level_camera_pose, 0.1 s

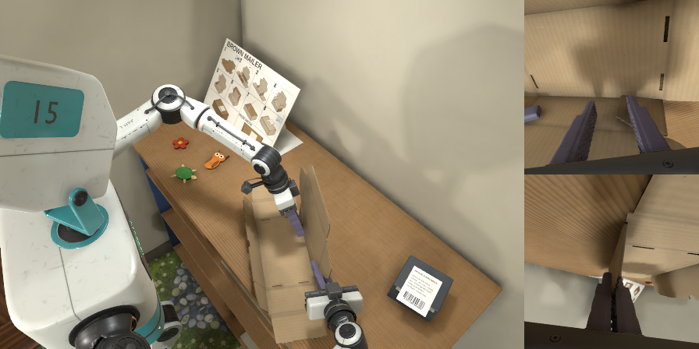R 147 925 477, -15 43 89, -99 -2 -15, 3. L 104 925 609, 37 92 -17, -16 24 96, 45. Base. Camera 979, 0 75 66, 100 0 0
R537731369485543589401498485003 L526731402537592483484524596045 B500500500

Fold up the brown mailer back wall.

R537733369485543589401498484001 L522731405537591483484524596045
